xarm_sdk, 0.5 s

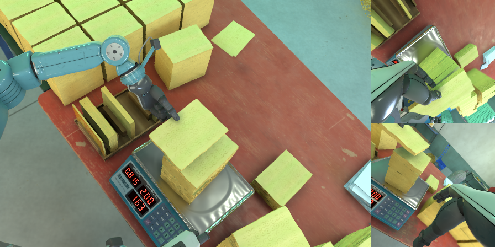R 405 -43 295, 0 0 -100, 100 0 0, 96, tips 15 -12 123, 21 106 124, 4 106 125. L 575 224 325, 23 -97 -1, 1 0 100, 0, tips 15 -38 124, 16 -57 125, 7 -45 63. Base. Camera 299 -66 1075, 34 31 -89, 82 -56 12
right.set_servo_cartesian([405.3, -43.4, 294.9, -179.9, -0.1, 90.0])
right.set_gripper_position(850)
right.move_thumb(15.0, -12.0, 123.1)
right.move_index(21.2, 105.6, 124.3)
right.move_middle(4.0, 106.3, 125.3)
left.set_servo_cartesian([574.8, 224.1, 324.9, 90.3, 0.3, 13.1])
left.set_gripper_position(0)
left.move_thumb(15.3, -37.7, 123.9)
left.move_index(15.9, -57.3, 125.1)
left.move_middle(6.6, -45.1, 63.0)
base.move(0.0, 0.0, 0.0)

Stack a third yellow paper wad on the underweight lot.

right.set_servo_cartesian([405.4, -43.5, 294.8, -180.0, 0.0, 90.0])
left.set_servo_cartesian([583.8, 202.7, 310.2, 90.0, -0.1, 16.2])
left.move_thumb(19.4, -68.0, 108.7)
left.move_index(22.6, -26.4, 109.1)
